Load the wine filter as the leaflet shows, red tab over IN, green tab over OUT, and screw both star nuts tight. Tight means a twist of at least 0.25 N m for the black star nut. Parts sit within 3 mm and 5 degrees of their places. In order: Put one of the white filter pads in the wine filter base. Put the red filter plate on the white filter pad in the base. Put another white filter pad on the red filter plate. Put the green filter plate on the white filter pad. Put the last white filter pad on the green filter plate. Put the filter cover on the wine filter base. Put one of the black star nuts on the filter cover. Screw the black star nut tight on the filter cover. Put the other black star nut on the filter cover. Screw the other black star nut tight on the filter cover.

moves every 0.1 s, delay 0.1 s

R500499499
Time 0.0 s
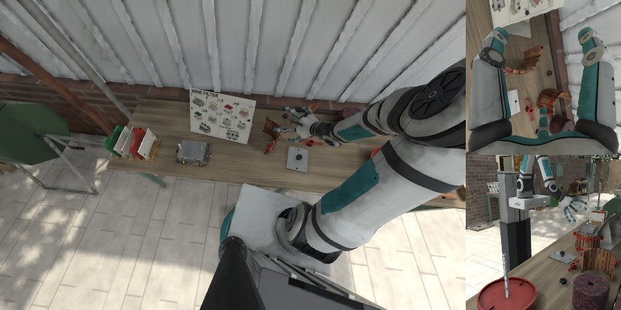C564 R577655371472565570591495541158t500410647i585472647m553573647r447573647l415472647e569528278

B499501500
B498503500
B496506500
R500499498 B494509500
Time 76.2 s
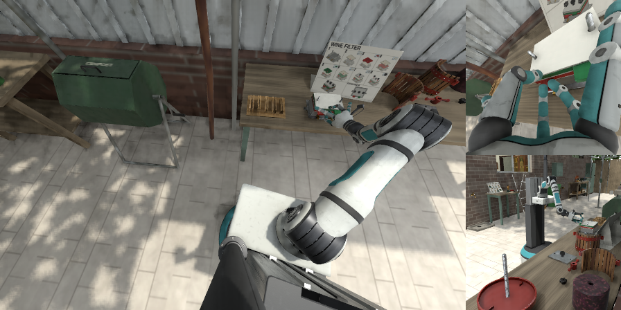C564 R645676409477533592501594466017t500484646i611464631m510513647r490513647l392465634e613578306

R497486482i501500499l496499496
hold
R500499500500499500500
R500499500
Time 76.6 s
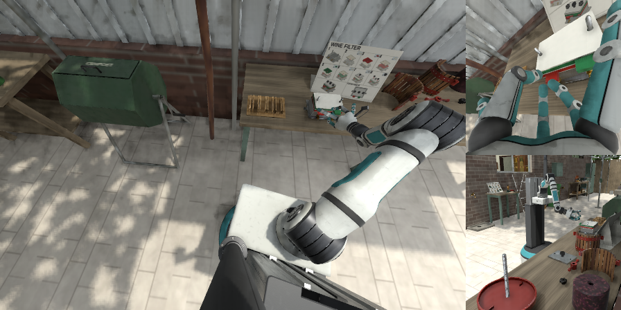C564 R645672403477533592501594466017t500484646i612464630m510513647r490513647l388464630e612571302

hold
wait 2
R499499499
R498499500
hold
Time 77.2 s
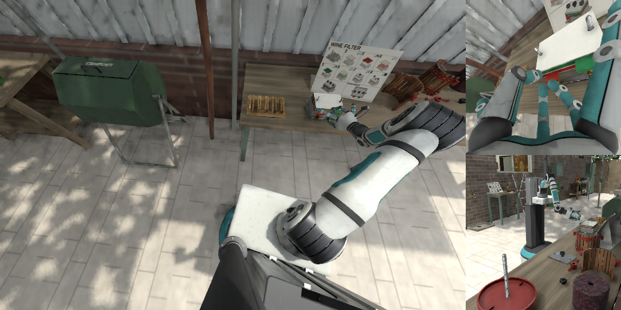C564 R645672403477533591501594466017t500484646i613464629m510513647r490513647l387464629e612571302

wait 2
Rt500496502i499500501m502503501r498503501l501500501
Rt500479507i493502506m512517506r488517506l507502506
Rt500452507i483505512m528538507r472539506l517505513
Rt500443501i477507515m537551500r463551500l524508515
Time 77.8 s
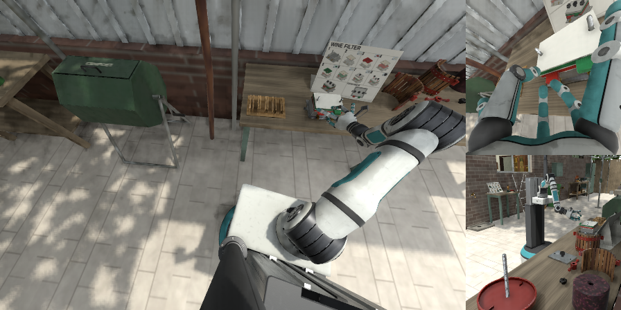C564 R644672403477533591501594466038t500472651i609465632m515522650r484521651l391464632e612571302

Rt500448494i479507512m533545494r468545494l521507512
Rt500468492
Rt500484495i494502503
Rm503504498
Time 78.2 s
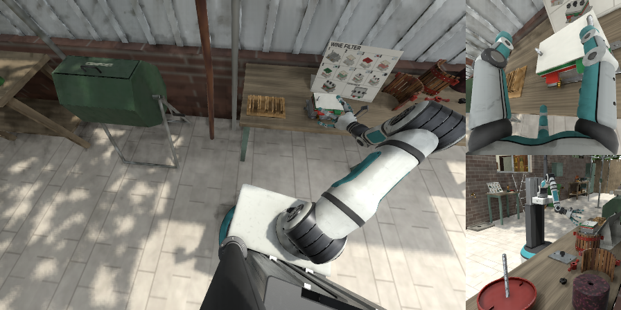C564 R644672403477533591501594466158t500413648i587472646m551571648r449570648l413472646e612571302

hold
hold
R499494495498503502500t500509500i496501500m498497500r501497500l504501501
R498489490496507504500t500513500i493502500m496494500r504495500l508502500
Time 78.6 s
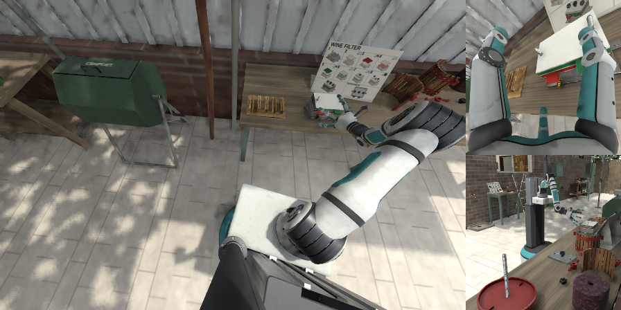C564 R644671402478534591499594465158t500411647i585472647m552572647r448572647l415472646e612570302

R498483485494511505500t500512500i491503500m495492500r505492500l510503500
R498480483493514507500t500509500i490503500m494492500r506492500l510504500
R498477482492516508500t500506500i490503500m494492500r506491500l510503500
R498477481492516508500t500505500i490503500m494491500r506491500l510504500
